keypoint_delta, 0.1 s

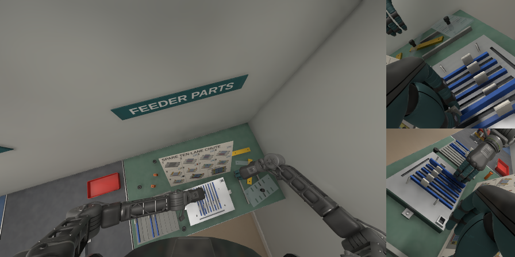R 297 849 35, 0 100 0, -93 0 -38, 42, tips 15 19 124, 21 75 125, 4 76 125, -12 76 122. L 35 925 -89, 7 100 -7, -96 4 -29, 1, tips 15 -40 124, 21 -56 125, 4 -56 125, -13 -51 122. Base. Head 0 69. Camera 992, 0 93 36, 100 0 0

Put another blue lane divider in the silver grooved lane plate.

R500500500t501500499i500500499m500500500r500500500 L499500500505500501496500498t501490496i499507498m500504498r500500500 B500500500 E500499
